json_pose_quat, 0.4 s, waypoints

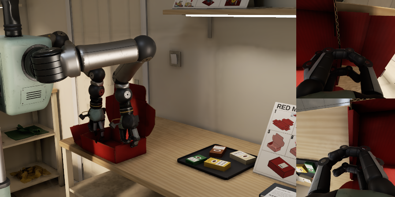R 472 -163 60, 0 -21 -98, -3 98 -21, 14, tips 0 2 133, 23 -18 98, 0 33 145, -23 -20 99. L 472 135 47, 0 16 -99, 1 99 16, 32, tips 0 -1 135, 23 20 92, 0 -51 146, -23 24 91. Base. Camera -554 -1476 685, 63 74 -24, 75 -66 -3
{"right": {"position": [0.472, -0.163, 0.060], "rotation": [0.001, 0.015, -0.994, 0.105], "gripper": 0.014, "thumb": [0.000, 0.002, 0.133], "index": [0.023, -0.018, 0.098], "middle": [0.000, 0.033, 0.145], "ring": [-0.023, -0.020, 0.099]}, "left": {"position": [0.472, 0.135, 0.047], "rotation": [0.001, 0.003, 0.997, 0.080], "gripper": 0.032, "thumb": [0.000, -0.001, 0.135], "index": [0.023, 0.020, 0.092], "middle": [0.000, -0.051, 0.146], "ring": [-0.023, 0.024, 0.091]}, "base": [0.000, 0.000, 0.000]}

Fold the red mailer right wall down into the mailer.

{"right": {"position": [0.472, -0.162, 0.060], "rotation": [0.000, 0.015, -0.996, 0.093], "gripper": 0.000, "thumb": [0.000, 0.002, 0.135], "index": [0.023, -0.025, 0.097], "middle": [0.000, 0.027, 0.145], "ring": [-0.023, -0.022, 0.096]}, "left": {"position": [0.471, 0.134, 0.047], "rotation": [-0.001, 0.004, 0.997, 0.082], "middle": [0.000, -0.050, 0.146], "ring": [-0.023, 0.024, 0.092]}}
